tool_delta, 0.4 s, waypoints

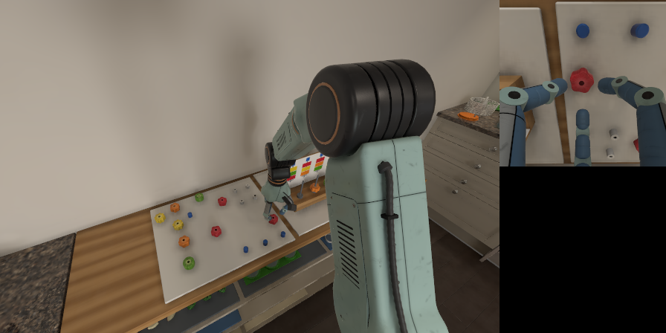R 85 597 475, 0 100 -1, -100 0 6, 43, tips 0 -29 146, 26 14 146, -25 15 146. Base. Head -27 39. Camera 662, 0 63 77, 100 0 0

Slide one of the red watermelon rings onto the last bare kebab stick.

R499499541500500500501t500499500i501501500m501500500 B500500500
